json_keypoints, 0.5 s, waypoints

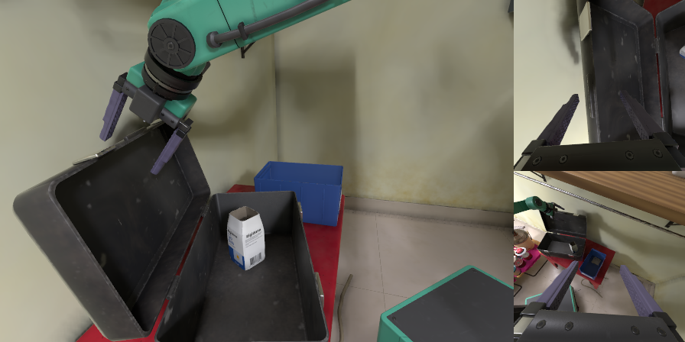R 408 2 1089, 30 67 -68, 92 -39 2, 80. L 338 669 734, 56 41 -72, -34 -67 -66, 80. Camera -120 664 847, 85 -39 -36, -43 -90 -5
{"right": {"points": [372.1, -78.5, 1170.5, 361.5, 20.9, 1087.4, 453.8, -17.6, 1089.7]}, "left": {"points": [270.7, 619.7, 820.2, 321.0, 635.9, 701.5, 355.2, 702.8, 766.9]}}

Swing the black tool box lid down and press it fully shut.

{"right": {"points": [372.2, -78.6, 1170.3, 361.6, 20.9, 1087.3, 453.8, -17.7, 1089.6]}, "left": {"points": [267.2, 613.1, 805.7, 317.1, 630.0, 686.9, 351.4, 696.6, 752.6]}}
